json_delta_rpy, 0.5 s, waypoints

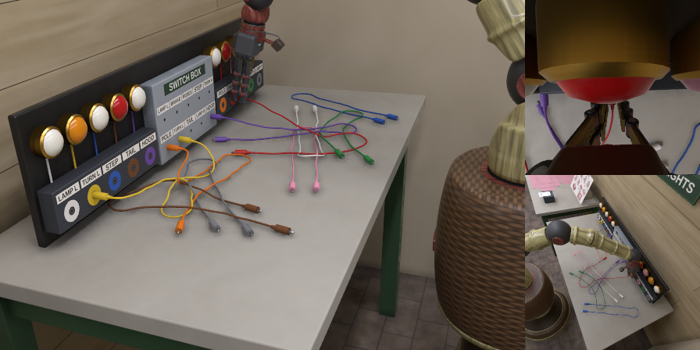R 769 -255 873, 23 0 -97, 0 -100 0, 18. Base. Camera 127 1161 1331, 35 -84 -42, -93 -37 -4

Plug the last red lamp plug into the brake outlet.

{"arm": {"position": {"x": -0.3, "y": -0.1, "z": -0.4}, "rotation": {"roll": 0.0, "pitch": 0.1, "yaw": 0.0}, "grip": 0.22}, "base": {"forward": 0.1, "left": -0.1, "turn_left": 0.0}}
